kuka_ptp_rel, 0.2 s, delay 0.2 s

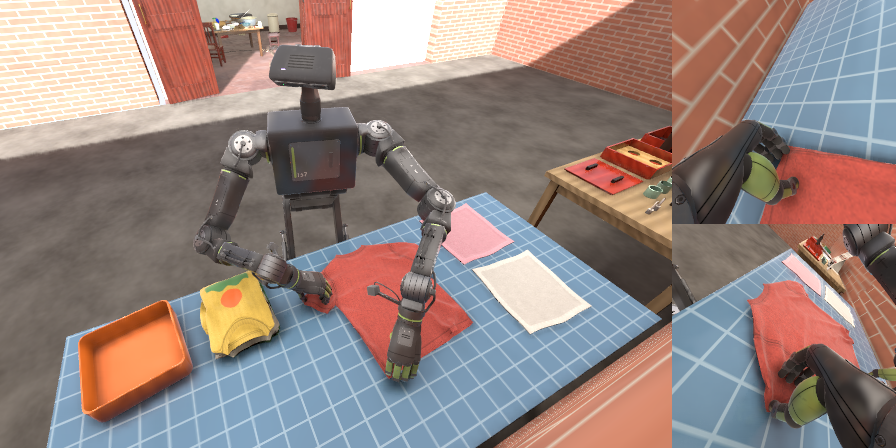R joints 44 27 -47 96 80 -85 -52, 424 -57 796, 1 0 -100, -20 98 0, 35, tips 15 22 124, 21 71 125, 4 71 125, -13 73 122, -28 74 109. L joints 72 25 -79 61 67 -48 10, 661 130 796, 1 0 -100, -89 45 -1, 35, tips 15 -21 124, 21 -71 125, 4 -71 125, -13 -72 122, -27 -74 109. Torso joints 351. Base. Camera 977 -75 1607, -73 12 -68, 16 99 0

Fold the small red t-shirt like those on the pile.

R: PTP_REL {A1 0.03, A2 -0.19, A3 -0.10, A4 0.23, A5 -0.16, A6 0.01, A7 0.39}
R: GRIP(25.1)
R: SET_thumb({thumb_x 0.2, thumb_y 2.4, thumb_z -0.1})
R: SET_index({index_x 0.0, index_y -2.3, index_z -0.1})
R: SET_middle({middle_x -0.4, middle_y -3.0, middle_z -0.3})
R: SET_ring({ring_x 0.0, ring_y -2.5, ring_z 0.0})
R: SET_little({little_x 0.0, little_y -2.6, little_z 0.0})
L: PTP_REL {A1 -0.01, A2 0.50, A3 -0.02, A4 0.96, A5 -0.29, A6 -0.19, A7 0.56}
L: GRIP(26.5)
L: SET_thumb({thumb_x -0.4, thumb_y -2.0, thumb_z 0.0})
L: SET_index({index_x 0.0, index_y 2.5, index_z 0.0})
L: SET_middle({middle_x 0.0, middle_y 2.5, middle_z -0.3})
L: SET_ring({ring_x 0.0, ring_y 2.5, ring_z 0.0})
L: SET_little({little_x 0.0, little_y 2.6, little_z 0.0})
